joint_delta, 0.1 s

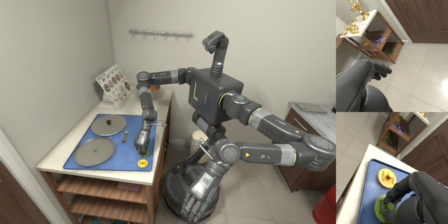R joints 85 23 -108 102 49 -45 55, 445 36 28, 0 0 -100, 72 70 0, 7, tips 15 34 125, 24 55 126, 6 56 126, -10 40 66, -22 39 60. L joints 86 97 -85 124 62 -66 53, 378 453 167, 0 0 -100, -94 -34 0, 96, tips 15 12 123, 21 -106 124, 4 -106 125, -13 -107 122, -28 -104 102. Torso joints 328. Base. Camera 620 681 747, -37 -75 -55, -91 41 5

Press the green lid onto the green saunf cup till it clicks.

R499500500500499500500493t501507497i498497498m500497498r500500500l500500500 B500500500
